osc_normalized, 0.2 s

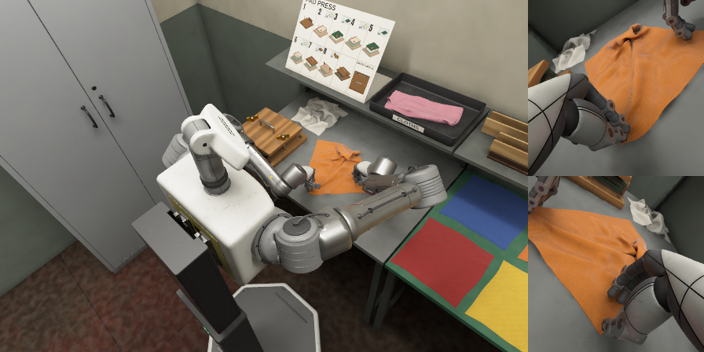R 657 -28 805, 0 0 -100, 42 91 0, 31, tips 15 27 134, 26 74 135, 7 74 135, -11 44 71. L 502 124 807, -1 0 -100, -90 -43 0, 0, tips 18 -46 135, 27 -52 135, 9 -54 136, -11 -47 60. Base. Camera -182 -551 2050, 37 53 -76, 71 -69 -14

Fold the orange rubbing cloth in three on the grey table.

[0.000, 0.000, 0.000, 0.000, 0.000, 0.000, 0.40, 0.000, 0.000, 0.000, 0.000, 0.000, 0.000, 0.000, 0.000, 0.000, 0.000, 0.000, 0.000, 0.001, -0.004, 0.000, 0.000, 0.000, 0.000, 1.00, 0.000, 0.000, 0.000, 0.000, 0.000, 0.000, 0.000, 0.000, 0.000, 0.000, 0.000, 0.000, 0.000, 0.000, 0.000]
